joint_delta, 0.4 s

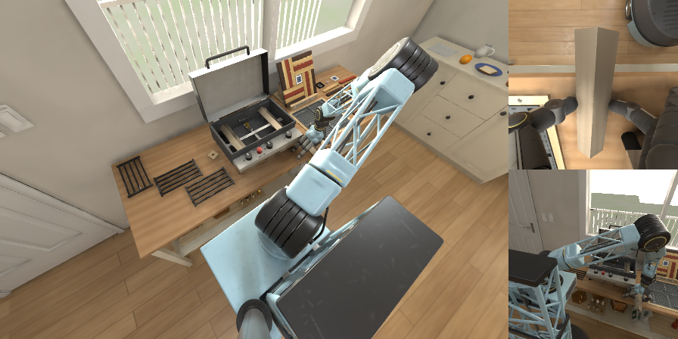R joints 81 61 26 100 -48 30 -107, 384 -583 9, 1 -1 -100, 12 99 0, 49, tips 0 -37 160, 30 125 157, 0 35 162, -30 123 158. Torso joints 597. Base. Camera -4 161 954, 42 -32 -85, -60 -80 0

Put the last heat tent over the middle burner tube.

R503502503498502502497498t500497508i500497502m500495500r500499501 B500500500
